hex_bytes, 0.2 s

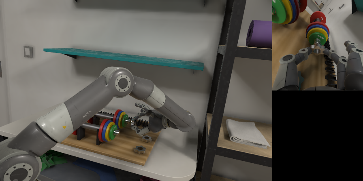R 35 428 1009, -78 32 54, 24 -64 73, 33, tips 0 -30 175, 30 95 176, 0 26 177, -30 95 176. Base. Camera 522, 2 24 97, 100 -9 0

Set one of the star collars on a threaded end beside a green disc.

8317FE850800800800E14800800800800800800800800800800800800800800800
